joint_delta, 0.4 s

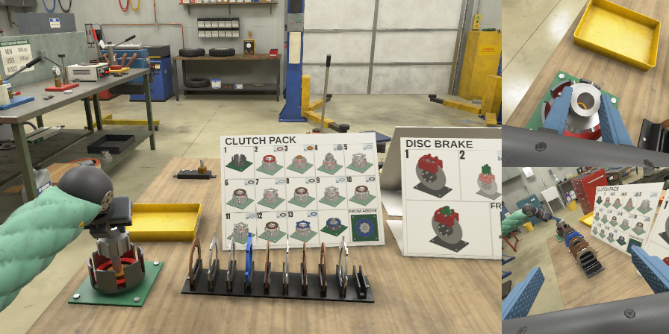R joints 61 57 -34 121 -76 47 -2, 702 -168 1122, 39 89 -22, 90 -42 -14, 110. L joints 81 80 -71 98 -111 60 29, 829 677 941, 69 10 -72, 13 -99 0, 33. Torso joints 469. Base. Camera 61 390 1359, 94 -2 -35, -2 -100 -1

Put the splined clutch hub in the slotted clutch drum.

L485506497503497474502467 B500500500
